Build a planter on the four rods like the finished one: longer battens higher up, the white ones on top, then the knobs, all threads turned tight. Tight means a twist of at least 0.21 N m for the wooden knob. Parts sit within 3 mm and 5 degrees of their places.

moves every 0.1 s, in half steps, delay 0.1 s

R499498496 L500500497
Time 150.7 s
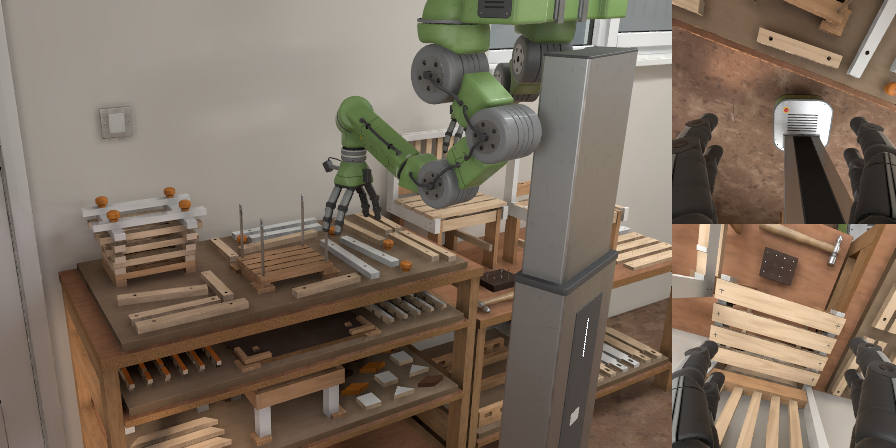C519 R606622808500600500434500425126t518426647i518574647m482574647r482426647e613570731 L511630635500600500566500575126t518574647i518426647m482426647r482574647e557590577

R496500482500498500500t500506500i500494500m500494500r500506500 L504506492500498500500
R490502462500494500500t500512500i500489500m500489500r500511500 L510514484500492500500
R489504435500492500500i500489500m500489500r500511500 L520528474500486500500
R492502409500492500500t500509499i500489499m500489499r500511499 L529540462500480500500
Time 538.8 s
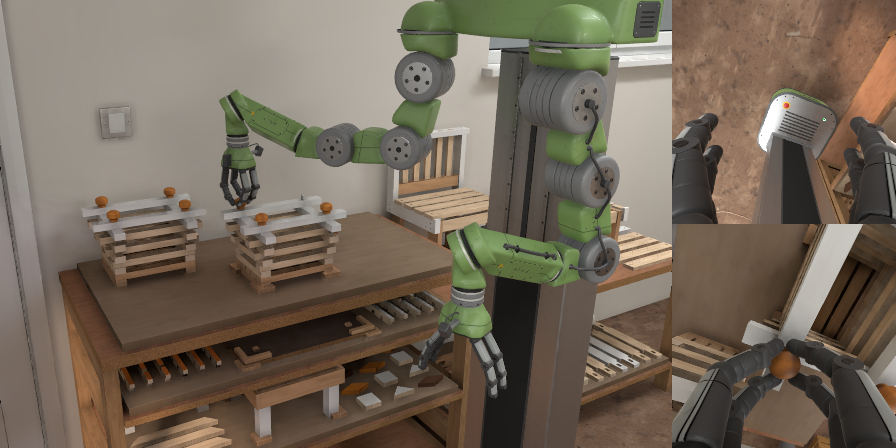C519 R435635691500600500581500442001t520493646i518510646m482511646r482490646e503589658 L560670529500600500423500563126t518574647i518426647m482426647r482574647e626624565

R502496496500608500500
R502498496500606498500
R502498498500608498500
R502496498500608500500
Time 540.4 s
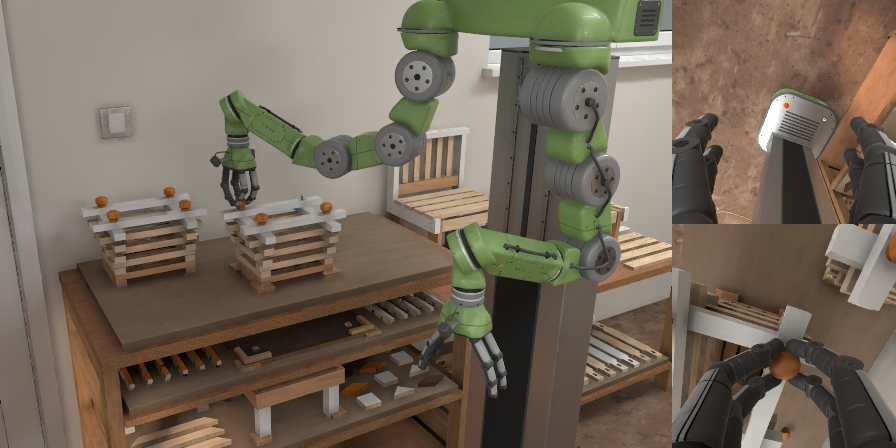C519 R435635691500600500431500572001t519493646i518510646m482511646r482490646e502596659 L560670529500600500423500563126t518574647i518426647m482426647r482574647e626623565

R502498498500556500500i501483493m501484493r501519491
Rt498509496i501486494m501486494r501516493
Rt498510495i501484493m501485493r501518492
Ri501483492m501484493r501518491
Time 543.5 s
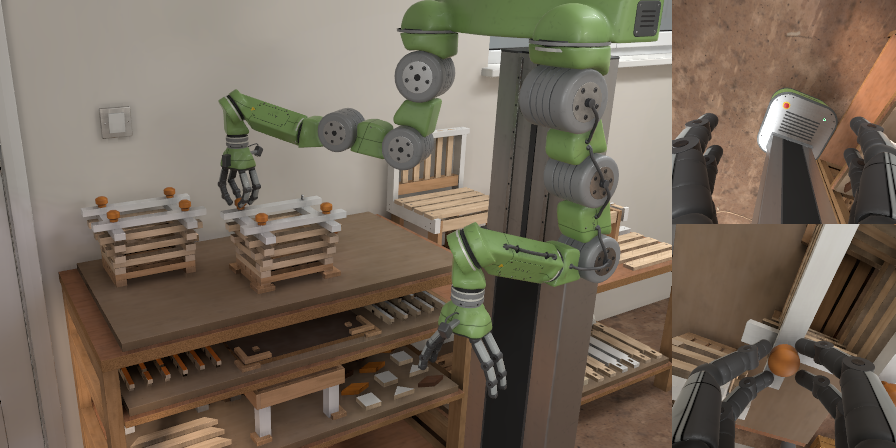C519 R435635690500600500586500450023t518481646i518519647m482519646r482481646e504579658 L560670529500600500423500563126t518574647i518426647m482426647r482574647e626623565

R502496500500390502500e500502500
R502498500500390500500e500502500
R502496500500392500500
R504498498500392500500e502500500
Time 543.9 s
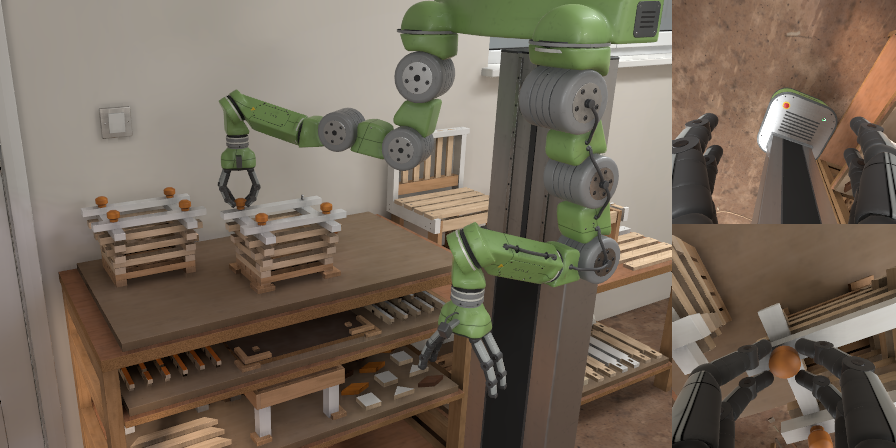C519 R435635691500600500598500519023t518481646i518519647m482519646r482481646e504579658 L560670529500600500423500563126t518574647i518426647m482426647r482574647e626624565

R504498498500392502500 Le502496500
R504498500500392500500e500502500
R502496500500400500500
R502500500500414500500e500504502
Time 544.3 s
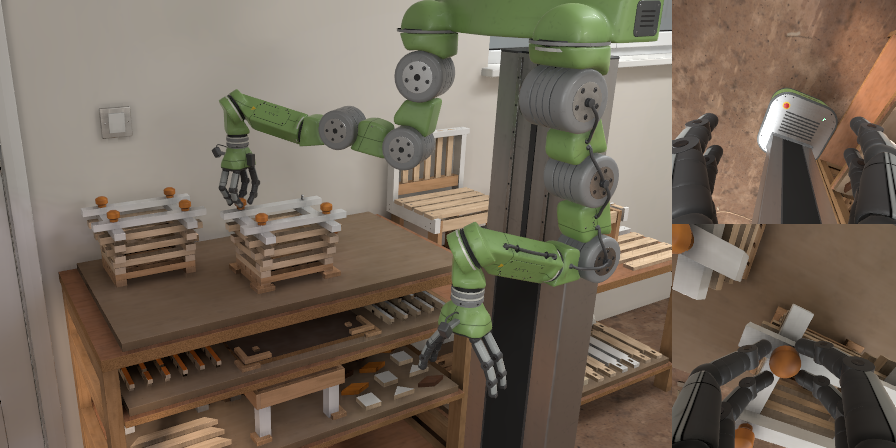C519 R435635691500600501546500589023t518481646i518519647m482519646r482481646e505578657 L560670529500600500423500563126t518574647i518426647m482426647r482574647e626623565

R502498500500444500500 Le502496500
Re500506500
hold
hold
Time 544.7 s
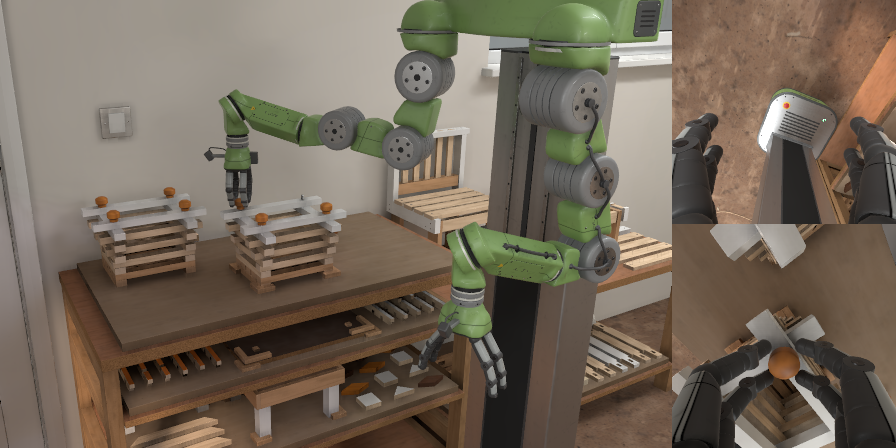C519 R435635691500600501505499600023t518481646i518519647m482519646r482481646e505579658 L560670529500600500423500563126t518574647i518426647m482426647r482574647e626623565

hold
hold
Rt500504500i500495499m500496500r500504500
hold
Rt500504500i500495500m500496500r500504500
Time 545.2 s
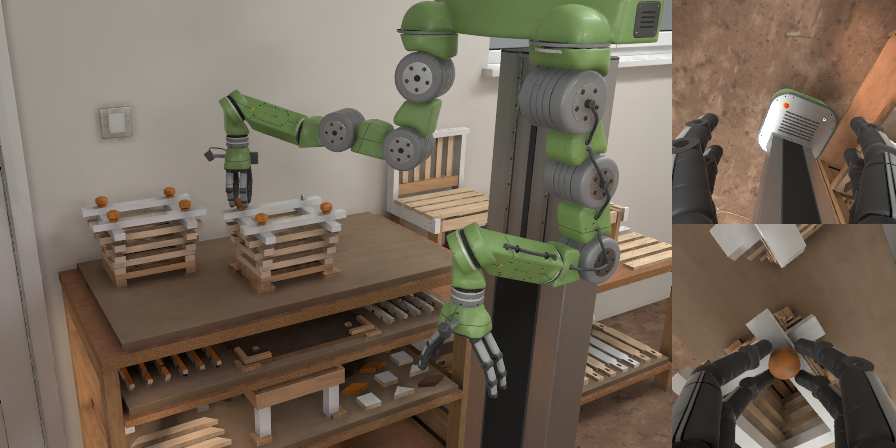C519 R435635691500600500505500600019t518482646i518517647m482518646r482482646e505579657 L560670529500600500423500563126t518574647i518426647m482426647r482574647e626624565

Rt500504500i500496500m500495500r500504500
R504498498500502500500t500504500i500496500m500495500r500504500
Rt500504500i500495500m500501500r500505500
R502498498t500502499i500496498m500496498r500503498
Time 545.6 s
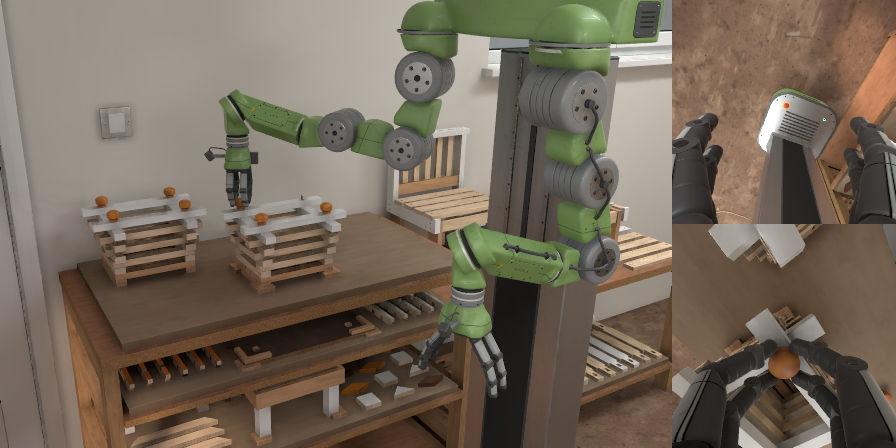C519 R435635691500600500506500600011t518487647i518514647m482515647r482486647e505579657 L560670529500600500423500563126t518574647i518426647m482426647r482574647e626624565

R502498498500506500500t500506497i500489495m500489495r500509496
R502498500500534502500t500507497i500487494m500486495r500512495
R502496500500564502500m500487495
R502496498500586500500t500506497i500488495m500487495r500512495
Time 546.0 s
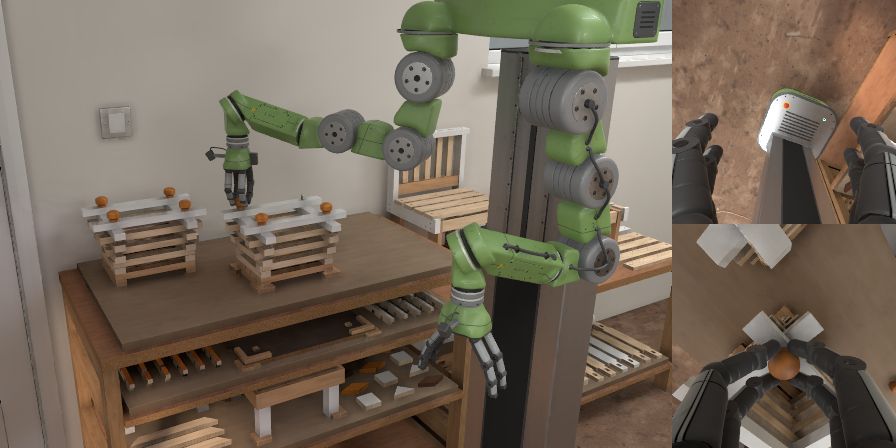C519 R435635691500600500523500597005t519490645i518511645m482512645r482488646e505580658 L560670529500600500423500563126t518574647i518426647m482426647r482574647e626624565

R502496498500602500500t500507497i500488495r500513495
R502496498500608500500i500486494m500487494r500513494
R502496498500608502500t499508496i500485493m500485493r500515493
R502496498500608502500
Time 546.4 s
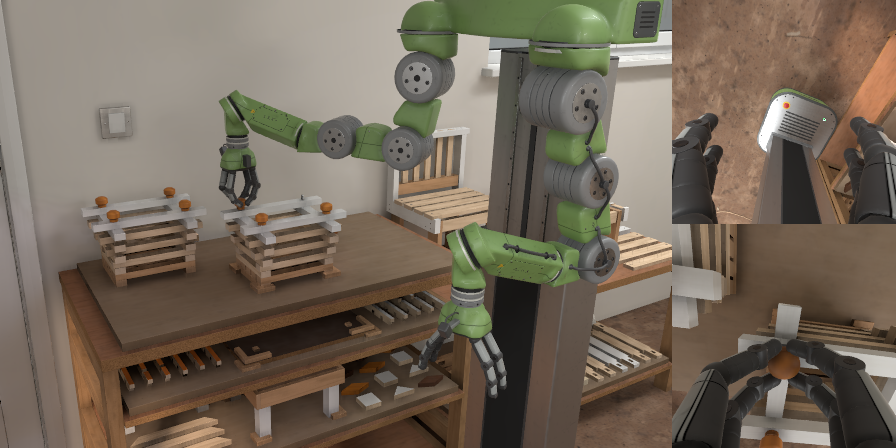C519 R435635691500600500583500555004t519491645i518510645m482511645r482489645e504584658 L560670529500600500423500563126t518574647i518426647m482426647r482574647e626624565

R502496498500610500500t499507497
R502496498500610500500
R502496498500608500500m500486494
R502496498500608500500
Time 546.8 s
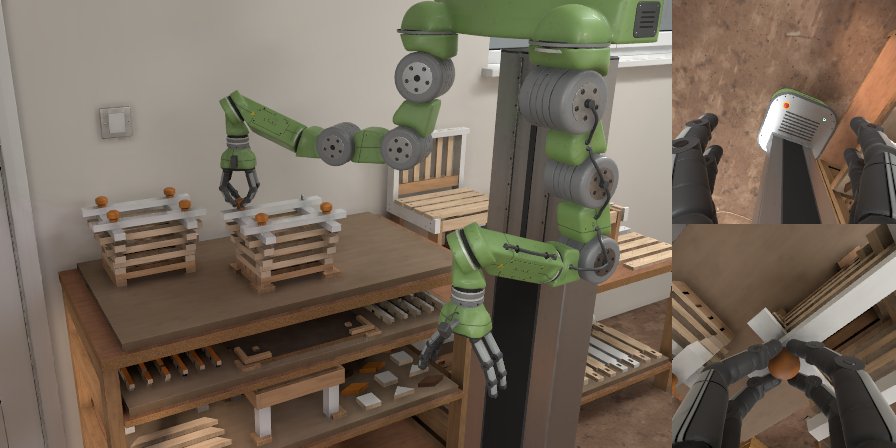C519 R435635691500600500597500477003t519491645i518510645m482511645r482489645e504588658 L560670529500600500423500563126t518574647i518426647m482426647r482574647e626624565

R502496498500610500500
R502496498500610500500
R502496498500608500500
R502496498500608500500
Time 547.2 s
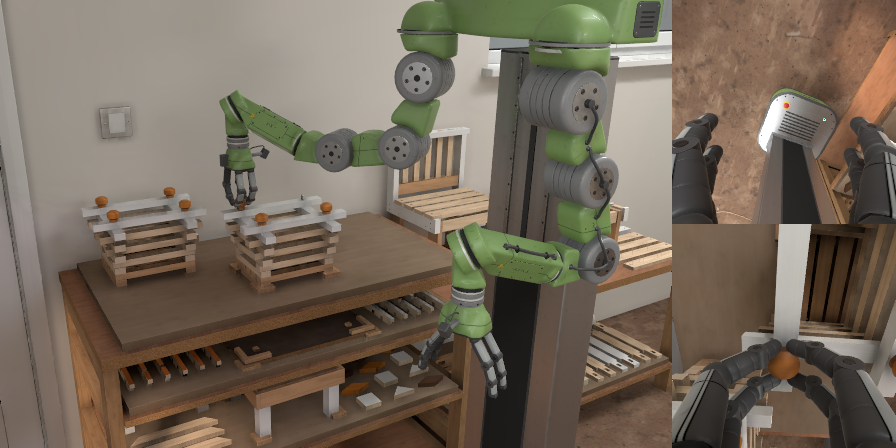C519 R435635691500600500550500413003t519491645i518510645m482510645r482489645e503592659 L560670529500600500423500563126t518574647i518426647m482426647r482574647e626624565

R502496498500610500500
R502496498500610500500e496504502
R502496498500608500500
R502496498500608500500e496500502
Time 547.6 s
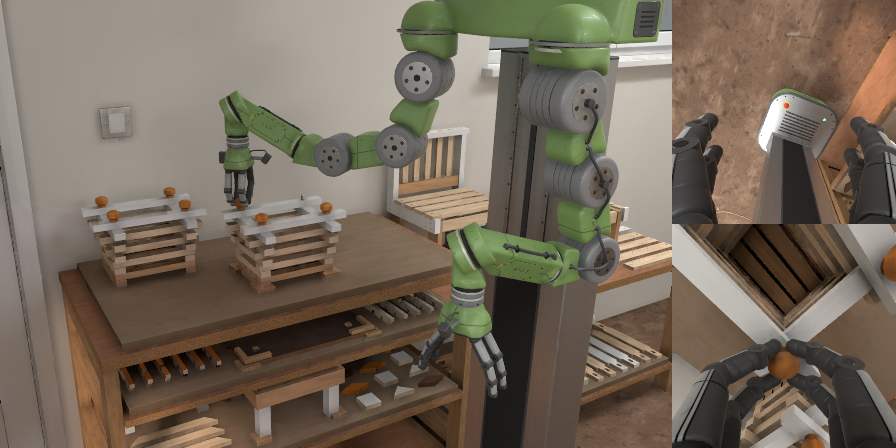C519 R435635691500600500481500402003t519491645i518510645m482510645r482489645e502595659 L560670529500600500423500563126t518574647i518426647m482426647r482574647e626624565

R502496498500610500500
R502496498500610500500e496498502
R502496498500608500500e498496500
R502496498500608500500e498498500
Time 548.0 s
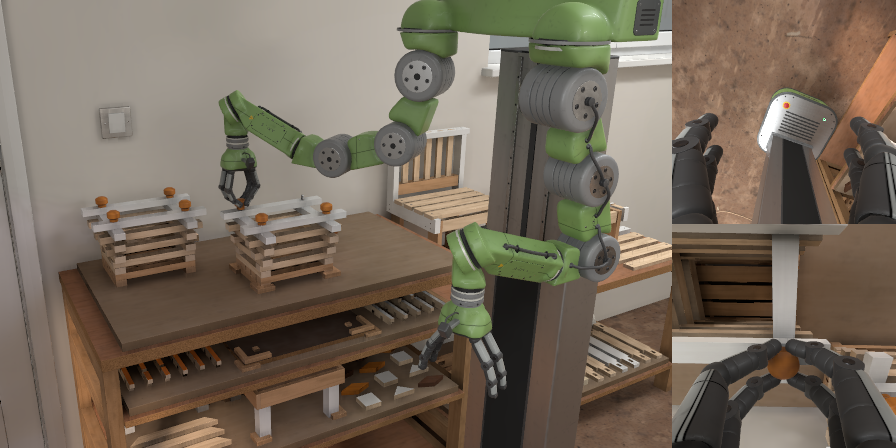C519 R435635691500600500411500455003t519490645i518510645m482510645r482489645e502596659 L560670529500600500423500563126t518574647i518426647m482426647r482574647e626623565

R502496498500610500500e498500502
R502496498500610502500e500500500
R504496498500610502500
R504496498500610500500e498504502
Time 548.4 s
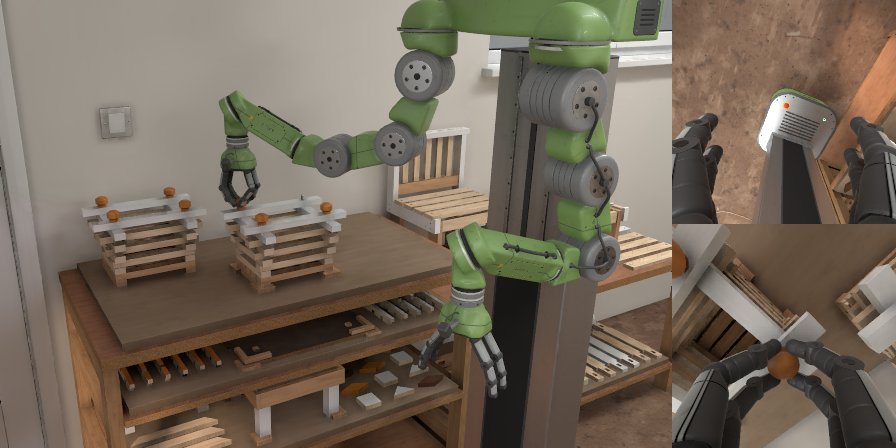C519 R435635691500600500403500524003t519491645i518509645m482510645r482489645e502596659 L560670529500600500423500563126t518574647i518426647m482426647r482574647e626623565

R502496498500608500500
R502496498500598500500
R504496498500582502500
R502496498500548502500
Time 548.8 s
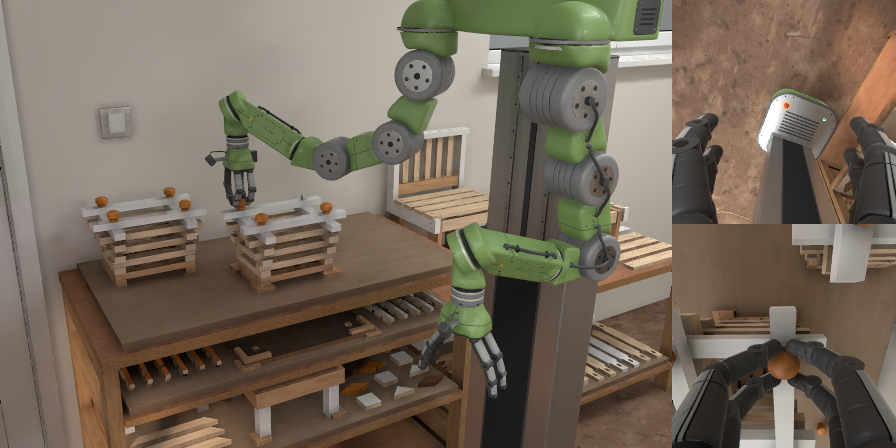C519 R435635691500600500455500589003t519491645i518510645m482510645r482489645e501598659 L560670529500600500423500563126t518574647i518426647m482426647r482574647e626622565

R502496498500516500500
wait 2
Rt500504498i500493497m500493497r500508497
Rt500499500i500500501m500499500r500501500
Ri500501500m500501500r500499500
R502496498500492500500t500498500i500501500m500501500r500498500
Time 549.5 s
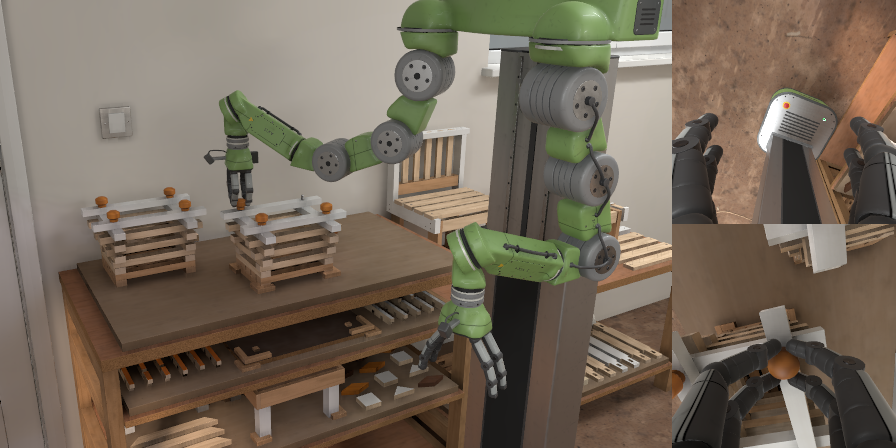C519 R435635691500600500468500595004t519490645i518510646m482511645r482488646e501599659 L560670529500600500423500563126t518574647i518426647m482426647r482574647e626622565

R502498498500464500500t500498500i500502499m500502499r500498499
R502498498500434500500t500497500i500502499m500502499r500498499
R502498498500412500500t500496500i500503499m500504500r500497500
R502498498500398500500r500497500e506480498 Le500502500
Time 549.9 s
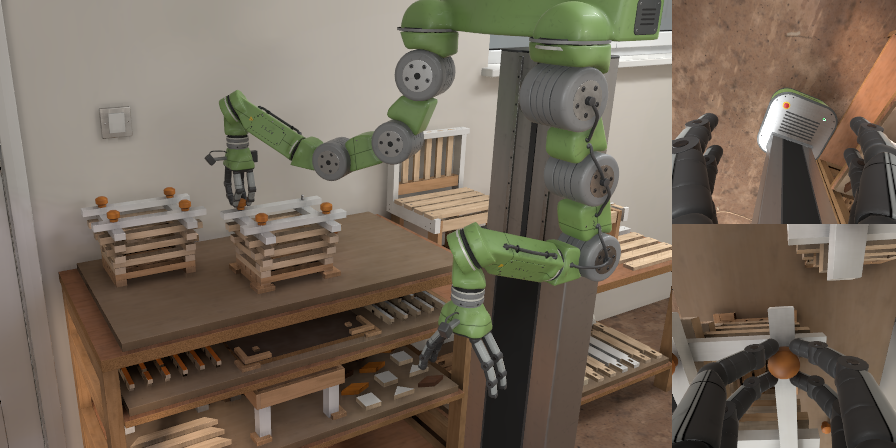C519 R435635691500600500446500584010t519487645i518514646m482514645r482485645e501598659 L560670529500600500423500563126t518574647i518426647m482426647r482574647e627622565

R504498498500392500500m500503500r500497500
R504498500500390500500m500501500
R502498500500392500500r500501500
R502498500500392500500i500501500m500499500r500501500
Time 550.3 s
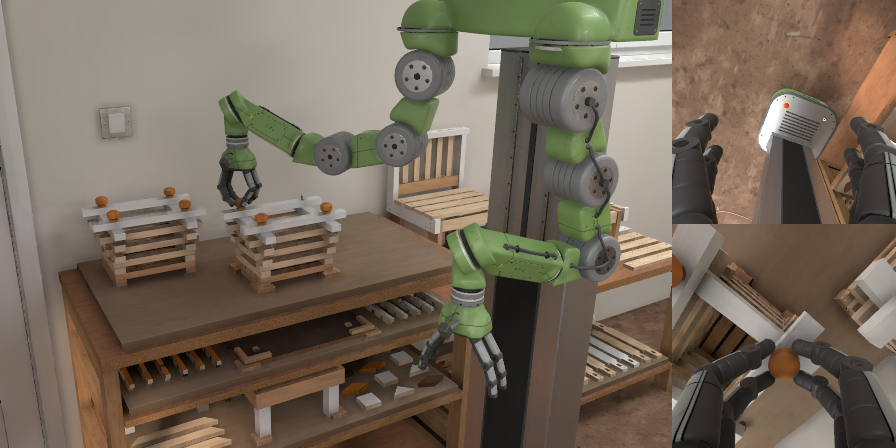C519 R435635690500600500402500521015t519484645i518516645m482517645r482482646e502594659 L560670529500600500423500563126t518574647i518426647m482426647r482574647e626623565

R504498500500392500500t499499501i500502501m500500501r500500501
R504498500498392500500t499498501m500501501
R504498500498392500500t499497501i500502501r500499501
R502498498500392500500m500501500r500499500e504476498 Le500502500
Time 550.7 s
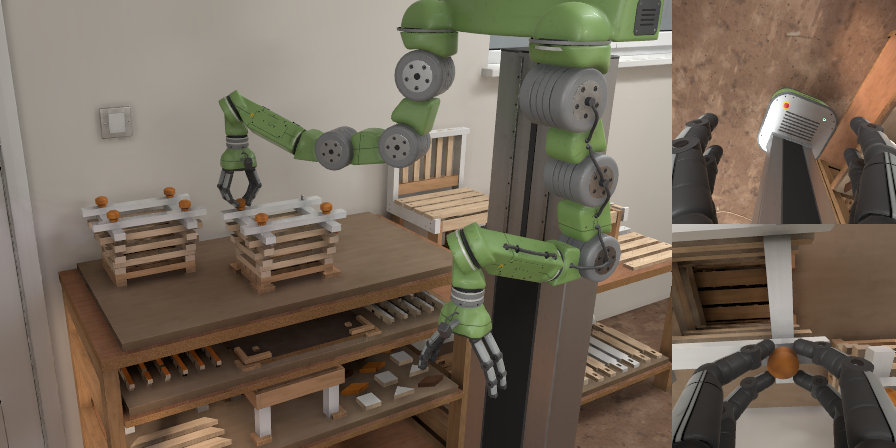C519 R435635691500600500417500444018t519483646i518517646m482517646r482482646e503590659 L560670529500600500423500563126t518574647i518426647m482426647r482574647e626623565

R502498498500392502500m500501500
R502496500500392502500i500501500
R504498500500392500500
R504498500500392500500
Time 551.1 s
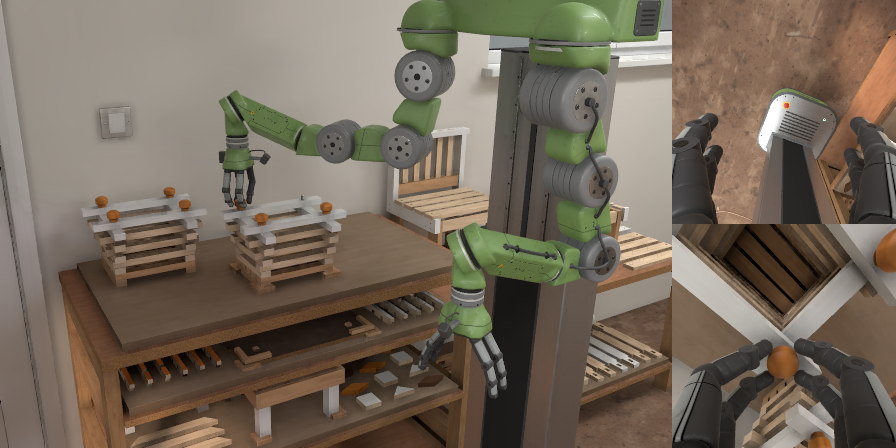C519 R435635690500600500484500401021t518481646i518518646m482518646r482481646e504586658 L560670529500600500423500563126t518574647i518426647m482426647r482574647e626623565

R502498500500392500500
R502496498500392500500
R504496498500390502500
R504498498500392502500e506478498 Le500502500
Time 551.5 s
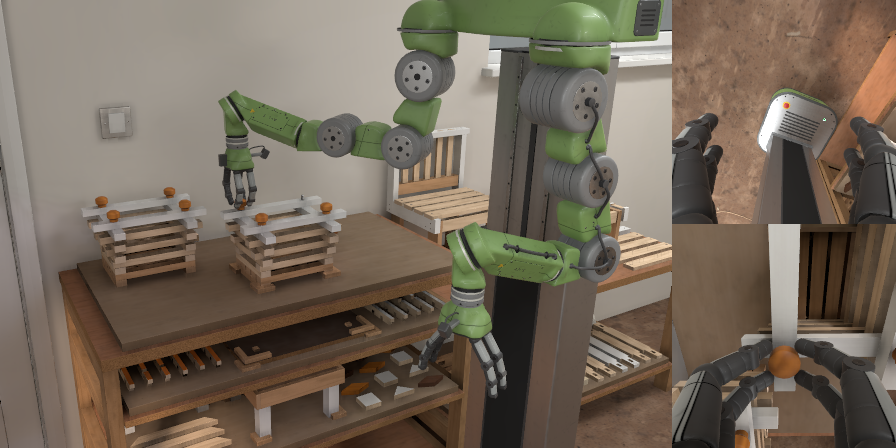C519 R435635691501600500561499420021t518481646i518519646m482518646r482481646e504582658 L560670529500600500423500563126t518574647i518426647m482426647r482574647e626623565

R504498500500392500500e502486498
R502498500500392500500
R502498500500392500500e500498500
R502496500500392502500
